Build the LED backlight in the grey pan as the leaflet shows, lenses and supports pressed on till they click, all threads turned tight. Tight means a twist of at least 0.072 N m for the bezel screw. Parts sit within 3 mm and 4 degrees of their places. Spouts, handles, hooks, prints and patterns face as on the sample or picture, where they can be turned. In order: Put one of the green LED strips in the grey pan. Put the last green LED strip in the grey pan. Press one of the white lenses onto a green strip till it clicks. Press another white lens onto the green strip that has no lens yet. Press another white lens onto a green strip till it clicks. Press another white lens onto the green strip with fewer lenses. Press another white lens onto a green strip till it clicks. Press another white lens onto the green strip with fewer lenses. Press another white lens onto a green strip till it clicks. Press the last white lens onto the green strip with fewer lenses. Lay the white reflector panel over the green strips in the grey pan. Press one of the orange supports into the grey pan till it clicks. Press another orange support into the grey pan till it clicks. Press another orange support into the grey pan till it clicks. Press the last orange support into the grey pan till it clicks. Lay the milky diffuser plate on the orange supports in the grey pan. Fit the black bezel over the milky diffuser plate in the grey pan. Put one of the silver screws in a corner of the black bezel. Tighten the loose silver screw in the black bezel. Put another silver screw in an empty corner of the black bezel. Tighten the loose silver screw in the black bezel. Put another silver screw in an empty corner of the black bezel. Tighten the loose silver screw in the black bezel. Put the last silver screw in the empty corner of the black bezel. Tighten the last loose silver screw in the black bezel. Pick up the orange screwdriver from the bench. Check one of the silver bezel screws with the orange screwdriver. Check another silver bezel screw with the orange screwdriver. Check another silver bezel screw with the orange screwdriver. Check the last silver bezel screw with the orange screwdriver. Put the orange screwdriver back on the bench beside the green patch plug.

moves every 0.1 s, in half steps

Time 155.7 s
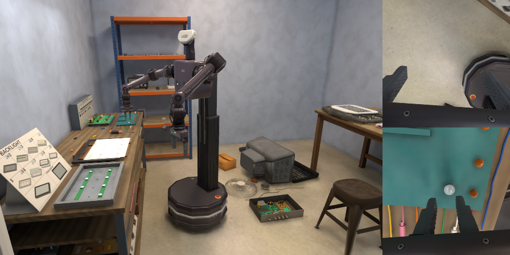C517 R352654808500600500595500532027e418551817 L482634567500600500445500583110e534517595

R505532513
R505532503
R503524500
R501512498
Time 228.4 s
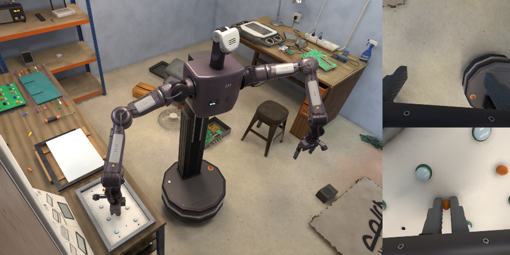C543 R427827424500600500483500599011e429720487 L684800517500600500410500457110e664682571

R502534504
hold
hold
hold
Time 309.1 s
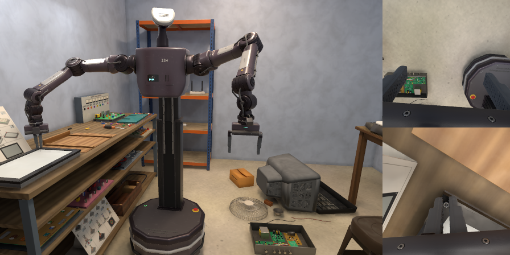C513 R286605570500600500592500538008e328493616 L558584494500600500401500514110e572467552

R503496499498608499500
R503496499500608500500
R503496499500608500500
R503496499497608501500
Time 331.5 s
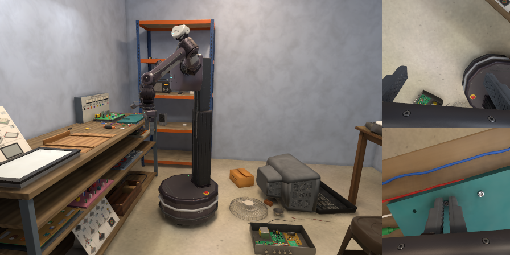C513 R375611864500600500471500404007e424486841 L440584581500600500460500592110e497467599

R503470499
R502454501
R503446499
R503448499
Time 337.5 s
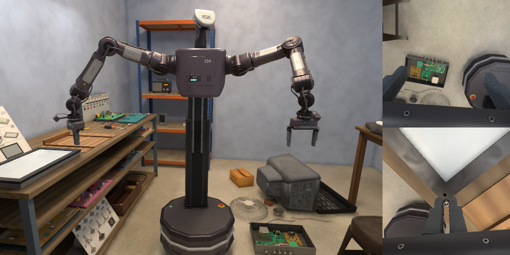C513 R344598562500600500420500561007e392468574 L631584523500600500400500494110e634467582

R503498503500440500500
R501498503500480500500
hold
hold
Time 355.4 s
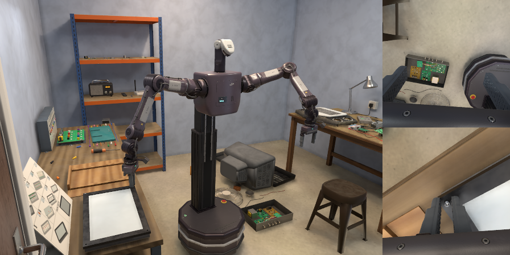C517 R421680575500600501501501400015e450547611 L691658680500600500416500446110e664541733

R501498502499440498500
R498496501500488500500
R498498504500544500500
R498498504498588501500
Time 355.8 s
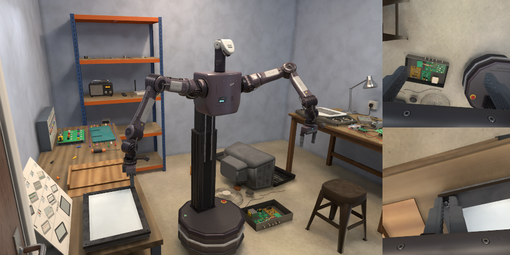C517 R421680574501600500514500401008e451547610 L691658680500600500416500446110e664541733

R498498504500606500500
R498498504500608500500
R498498504500608500500
R498496504501608502500
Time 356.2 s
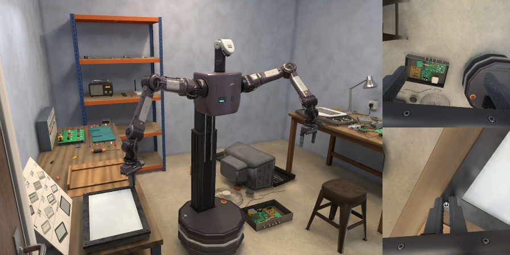C517 R421680574501600500438500422008e445548616 L691658680500600500416500446110e664541733

R498496504501608502500
R498496504500608500500
R498496504500608500500
R498496504500606500500
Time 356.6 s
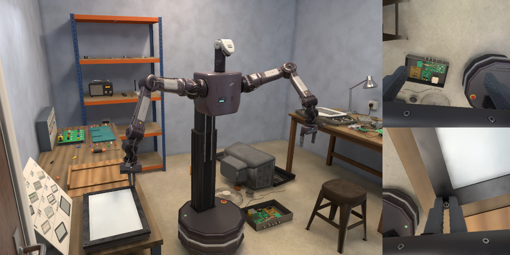C517 R421680574500600500400500493008e440550620 L691658680500600500416500446110e664541733

R498496504500606500500
R498496504501608502500
R499496506501608502500
R499496506500608500500
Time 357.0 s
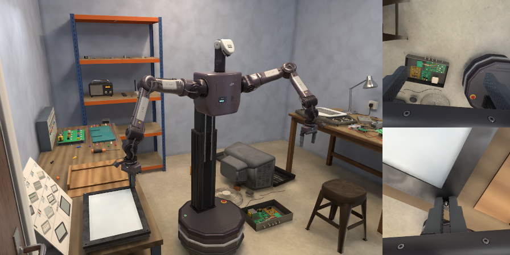C517 R421680574500600500427500568008e438552623 L691658680500600500416500446110e664541733

R501496504500608500500
R501496504500608500500
R501496504500608500500
R500496503502606499500
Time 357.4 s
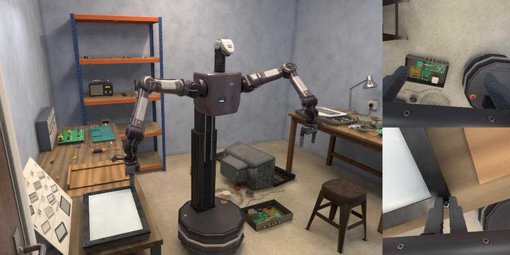C517 R421680574500600500500500600008e436554625 L690658680500600500416500446110e664541733

R500496503502606499500
R500496503500608500500
R500496503500610500500
R500496503500608500500
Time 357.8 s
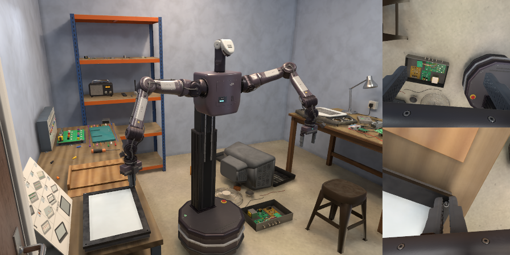C517 R421680575500600500573500568008e435555626 L691658680500600500416500446110e664541733

R500496503500608500500
R500496503500600500500
R500496503500562500500
R500496503500522500500
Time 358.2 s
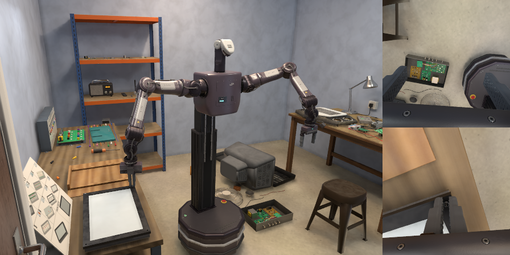C517 R421680575500600500600500508008e434556627 L691658680500600500416500446110e664541733

hold
hold
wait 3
R501494504
hold
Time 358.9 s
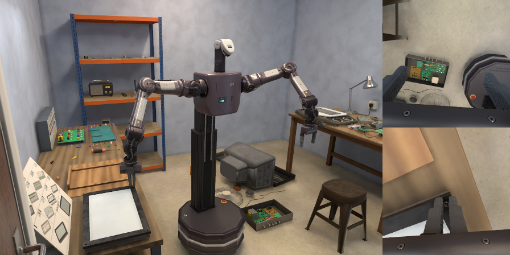C517 R421680575500600500600500506008e434556627 L691658680500600500416500446110e664541733

hold
hold
R501494504500498500510
R501494504500490500507
R501494504500454500500
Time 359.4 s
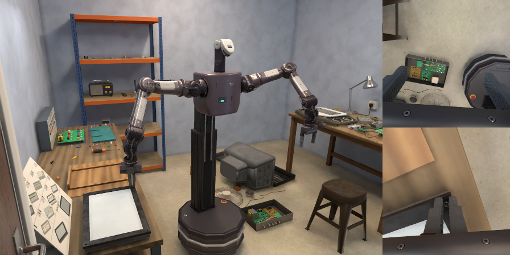C517 R421680575500600500600500510008e434555627 L691658680500600500416500446110e664541733

R501494504500414500500
R501494504500396500500
R503496503500392500500
R501500502500392500500
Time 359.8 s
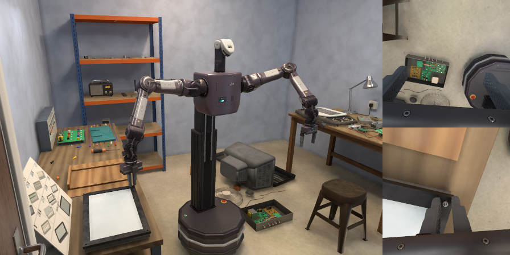C517 R421679575500600500568500573015e435554626 L691658680500600500416500446110e664541733

R500500500500392500500
R498500501500392500500
R500498503499392498500
R500498503499392498500
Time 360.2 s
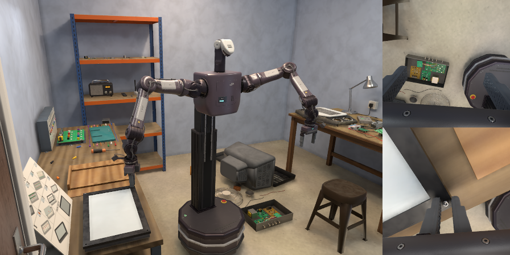C517 R421680575500600500493500600015e436553625 L691658680500600500416500446110e664541733

R501496502500392500500
R500498503498392501500
R501498502497392500500
R500498503500392500500e514488486
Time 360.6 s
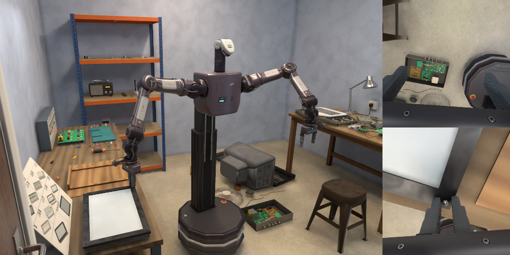C517 R421679575500600500422500562015e438552623 L691658680500600500416500446110e664541733

R500498503500392500500
R500498503500392500500
R501498502500394500500
R500498503500394500500
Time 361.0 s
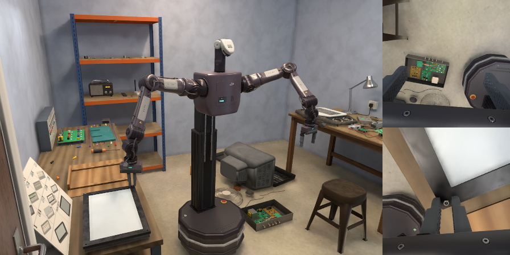C517 R421679575500600500401500485015e441549619 L691658680500600500416500446110e664541733

R500498503499392498500
R500498503499392498500
R500496503500392500500
R500498503500392500500
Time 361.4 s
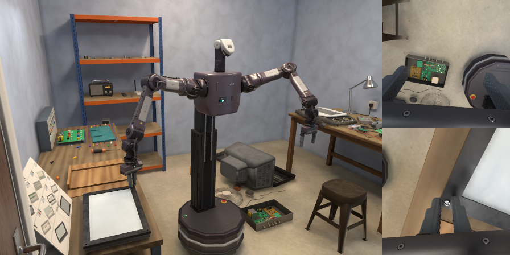C517 R421679575500600500444500417015e446548615 L691658680500600500416500446110e664541733

R501498502499392498500
R500498503499394498500
R500498503500402500485
R500498503498440501500
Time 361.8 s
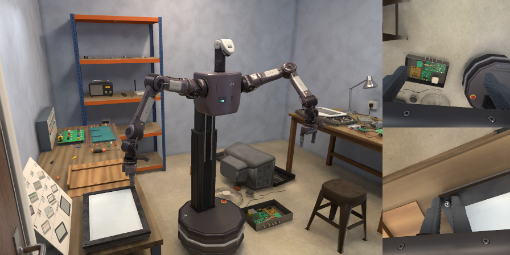C517 R421680575500600500520500402015e451547610 L691658680500600500416500446110e664541733

R501496502498488501500
R500498503500544500500
R498498501500588500500
R500498503500606500500
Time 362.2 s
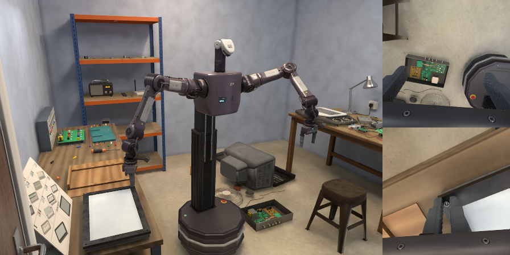C517 R421679574500600500494500400008e449547612 L691658680500600500416500446110e664541733

R498498504500608500500
R498498504500606500500
R499498506500608500500
R499498506500608500500
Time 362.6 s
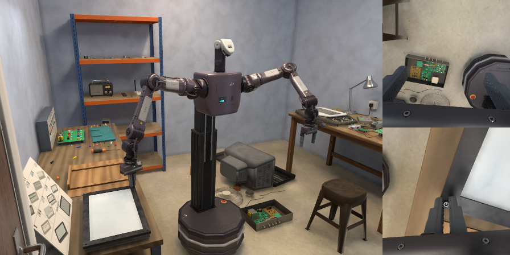C517 R421679574500600500423500436007e443548617 L691658680500600500416500446110e664541733

R499498506500606500500
R499498506500608500500
R499498506500608500500
R501498507500608500500
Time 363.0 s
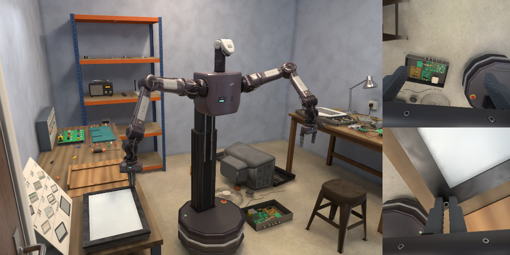C517 R421679574500600499401500513007e439550621 L691658680500600500416500446110e664541733

R501498507502608499500
R502498506502608499500
R502498506502608499500
R502498506500608500500
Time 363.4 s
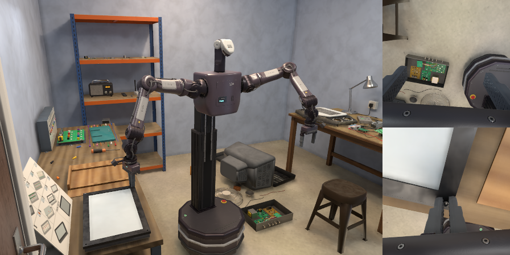C517 R420680574500600500442500582007e437552624 L690658680500600500416500446110e664541733

R502498506500606500500
R502498506502606499500
R502498506502608499500
R504498505502608499500
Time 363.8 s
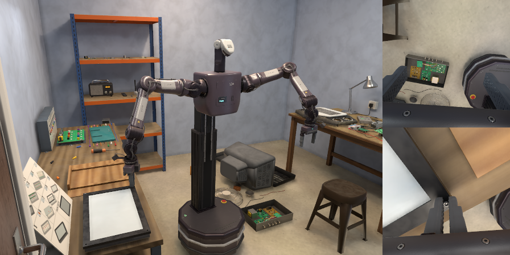C517 R420680575500600500520500598007e436554625 L691658680500600500416500446110e664541733

R503498503502608499500
R503498503500608500500
R503498503500606500500
R503498503500606500500
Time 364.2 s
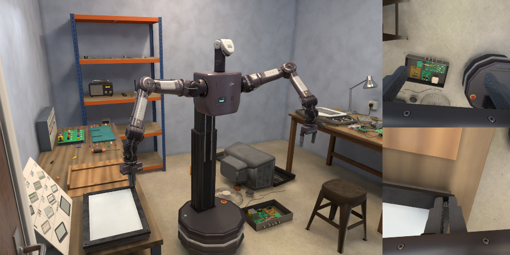C517 R421680575500600500580500560007e435555627 L691658680500600500416500446110e664541733

R503498503500600500500
R503498503499562498500
R501496502499522498500
hold
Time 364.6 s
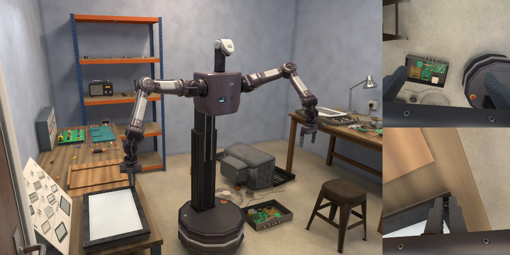C517 R421680575500600500600500506007e434555627 L691658680500600500416500446110e664541733

hold
R501496502500498500510
R501496502500490500507
R501496502500456500500
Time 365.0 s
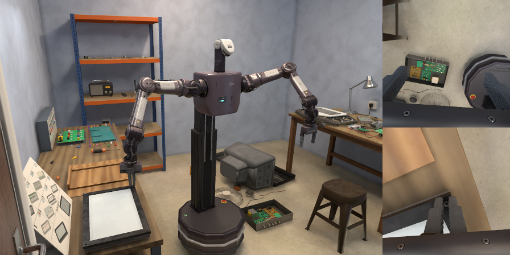C517 R421680575500600500600500509007e434556627 L691658680500600500416500446110e664541733

R501496502499418498500
R500498503500402500500
R498500504500400500500
R500498503500398500500
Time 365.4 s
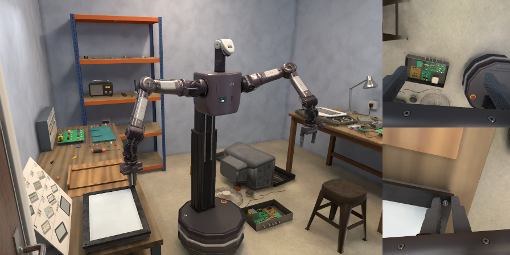C517 R421680575500600501571499570014e435555626 L691658680500600500416500446110e664541733

R500498503497398500500
R500498503497398500500
R500498503500400500500
R500498503500400500500
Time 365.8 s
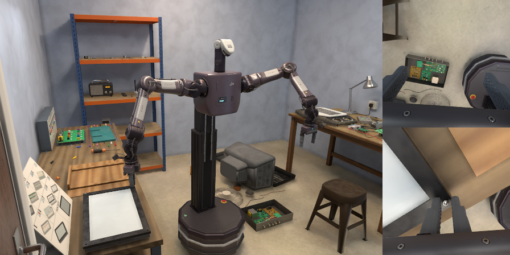C517 R421679575500600500502500600014e436553625 L691658680500600500416500446110e664541733

R500498500500398500500
R500498500498398501500
R500498503498400501500
R500498503500400500500
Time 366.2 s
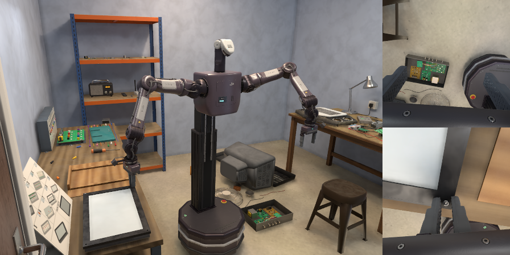C517 R421680575500600500432500573014e437552623 L691658680500600500416500446110e664541733

R500498503500398500500
R500498503499398498500e514488486
R500498503499398498500
R500498503500400500500
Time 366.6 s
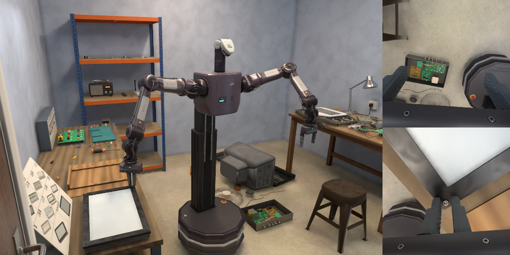C517 R421680575500600500400500504014e440550621 L691658680500600500416500446110e664541733

R500498503500400500500
R500496503500398500500
R501498504500398500500
R500498503500400500500
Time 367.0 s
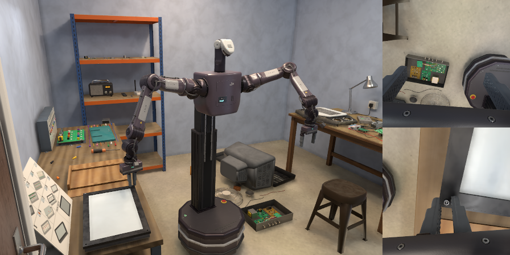C517 R421679575500600500426500433014e444548617 L691658680500600500416500446110e664541733

R501498502499408498486
R501498502499442498500
R500498503500488500500
R498496501500542500500
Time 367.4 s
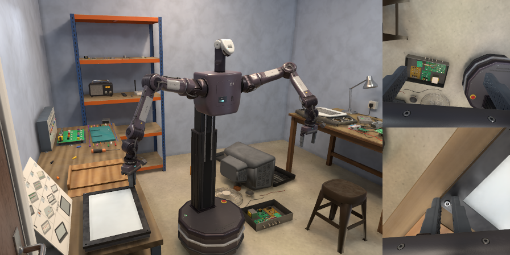C517 R421680575500600500460500408012e446547614 L691658680500600500416500446110e664541733

R498498501500582500500
R501498504500600500500
R501498504500602500500
R501498504500602500500
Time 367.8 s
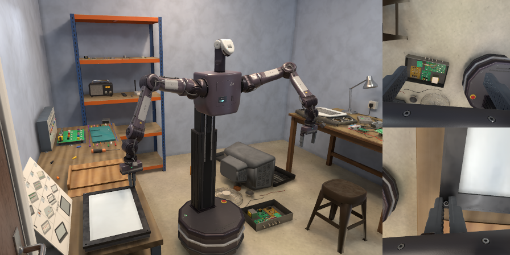C517 R421679574500600500411500455007e442549619 L691658680500600500416500446110e664541733

R501498504500602500500
R501498504500600500500
R501498504500600500500
R501498504500602500500
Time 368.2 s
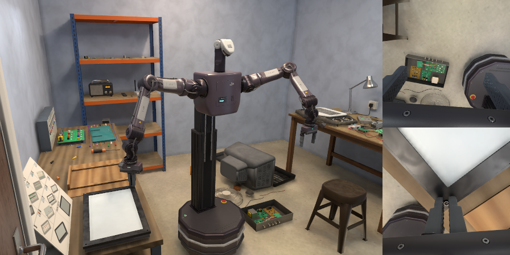C517 R421679574500600500405500530007e439551622 L691658680500600500416500446110e664541733

R501498504502602499500
R501498504502600499500
R501498504500600500500
R501498504500602500500
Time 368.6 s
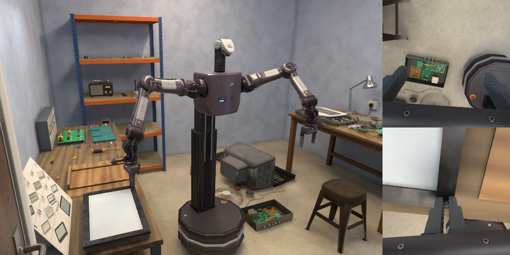C517 R421680574500600500452500588007e437553624 L691658680500600500416500446110e664541733

R501498504500602500500
R501498504500600500500
R501498504500600500500
R501498504500602500500
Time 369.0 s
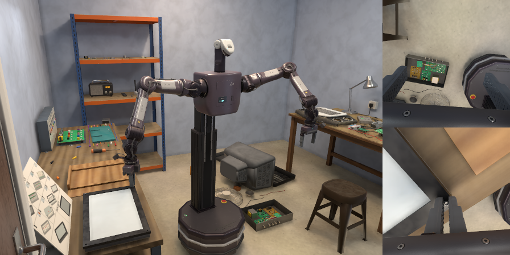C517 R421680574500600500527500596007e436554625 L691658680500600500416500446110e664541733

R501498504500602500500
R501498504500600500500
R501498504500602500500
R501498504500602500500
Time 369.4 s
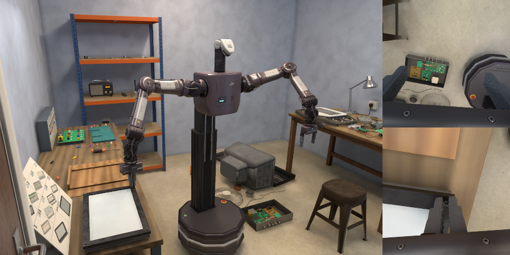C517 R421680575500600500587500550007e435555627 L691658680500600500416500446110e664541733

R501498504499594498500
R501498502499560498500
R501498502
hold
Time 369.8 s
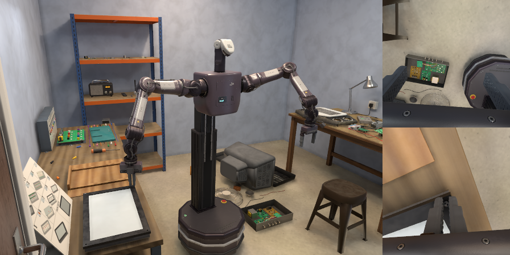C517 R421680575500600500600500506008e434555627 L691658680500600500416500446110e664541733

R501498502500500500500
hold
hold
R501498502500500500510
hold
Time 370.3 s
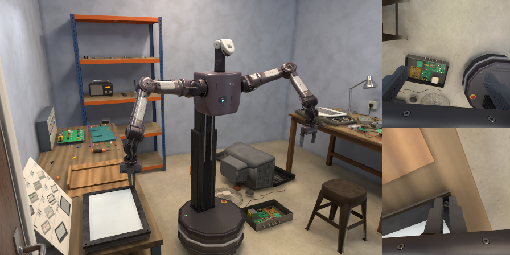C517 R421680575500600500600500506008e434556627 L691658680500600500416500446110e664541733

hold
hold
hold
hold
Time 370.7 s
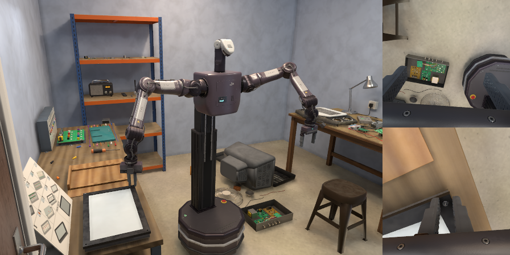C517 R421680575500600500600500506018e434556627 L691658680500600500416500446110e664541733

R500496503
R498486504
R498478504
R500476503
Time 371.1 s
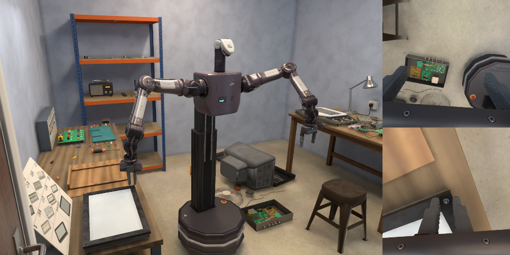C517 R421677575500600500600500506018e434554628 L691658680500600500416500446110e664541733

R501480502
R500486500
hold
R500498503
hold
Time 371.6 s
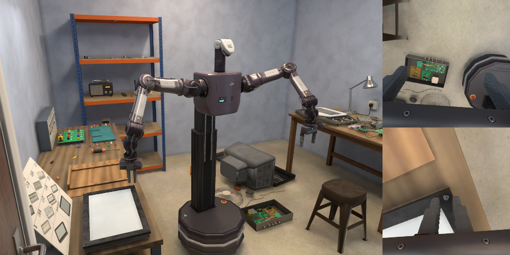C517 R421675575500600500600500506018e434552628 L691658680500600500416500446110e664541733

hold
B498499496
B494495488
B490492478
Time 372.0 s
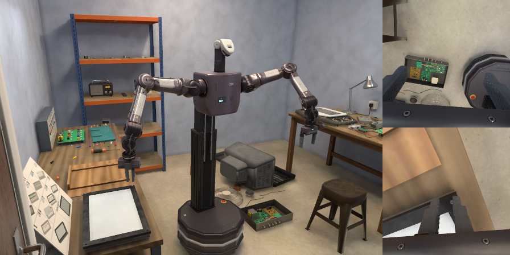C517 R416674578500600500600500504018e432552630 L689659677499600500414500448110e663541731

B485488470
B481485461
B477483454
B474481447
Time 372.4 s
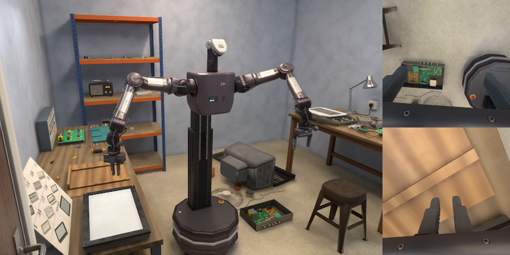C517 R389675599500600500600500491018e414551646 L672658662500600500409500460110e655541721

B471478440
B468476435
B466475430
B464474426
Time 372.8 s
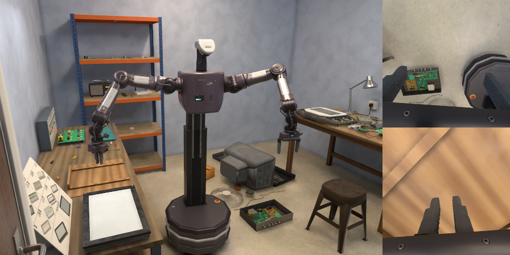C517 R353675638500600500596500471018e387552678 L642658642500600500402500479110e639541704

B462473422
B460472421
B460472420
B460472420
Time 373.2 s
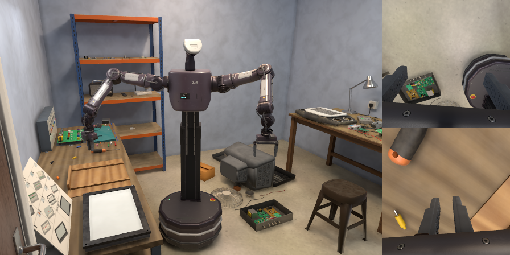C517 R321675694500600500586500449018e365552724 L603658628500600500400500504110e614541688

B461472421
B462473423
B464474426
B465475429
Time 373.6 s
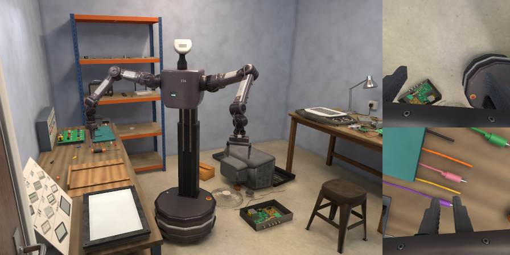C517 R304675753500600500571500430018e354552773 L563658623500600500404500527110e588541678

B468477434
B471479440
B474480447
B478483454
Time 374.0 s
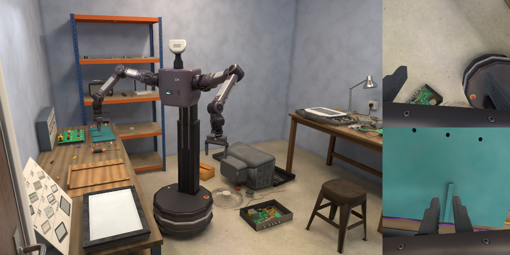C517 R301675800500600500558500418018e353552813 L532658626500600500410500544110e565541676

B482486461
B485489469
B489491478
B494495487
